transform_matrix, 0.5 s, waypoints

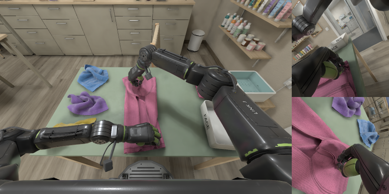R 576 40 38, 23 -25 -94, -6 96 -27, 0, tips 16 45 121, 22 59 125, 4 58 124, -12 57 122, -28 58 109. L 234 -36 27, -1 -50 -86, -11 86 -50, 0, tips 16 -45 122, 22 -58 126, 4 -55 124, -13 -54 122, -29 -55 110. Base. Head 0 52. Camera 98 1 521, 62 0 -79, 0 -100 0
right matrix: -0.971 -0.055 0.233 0.576 -0.114 0.962 -0.247 0.040 -0.211 -0.266 -0.941 0.038; gripper: 0.000; thumb: 0.016 0.045 0.121; index: 0.022 0.059 0.125; middle: 0.004 0.058 0.124; ring: -0.012 0.057 0.122; little: -0.028 0.058 0.109
left matrix: -0.994 -0.113 -0.006 0.234 -0.094 0.859 -0.503 -0.036 0.062 -0.499 -0.864 0.027; gripper: 0.000; thumb: 0.016 -0.045 0.122; index: 0.022 -0.058 0.126; middle: 0.004 -0.055 0.124; ring: -0.013 -0.054 0.122; little: -0.029 -0.055 0.110
base: 0.000 0.000 0.000
head: -0.001 0.906

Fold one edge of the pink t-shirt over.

right matrix: -0.970 -0.054 0.235 0.576 -0.115 0.960 -0.254 0.040 -0.212 -0.274 -0.938 0.038; gripper: 0.024; thumb: 0.015 0.027 0.124; index: 0.021 0.066 0.125; middle: 0.004 0.066 0.125; ring: -0.012 0.066 0.122; little: -0.027 0.068 0.109
left matrix: -0.993 -0.115 -0.009 0.234 -0.095 0.860 -0.501 -0.036 0.066 -0.497 -0.865 0.027; gripper: 0.024; thumb: 0.015 -0.027 0.124; index: 0.021 -0.067 0.125; middle: 0.004 -0.066 0.125; ring: -0.013 -0.066 0.122; little: -0.028 -0.069 0.109
base: 0.001 0.000 0.000
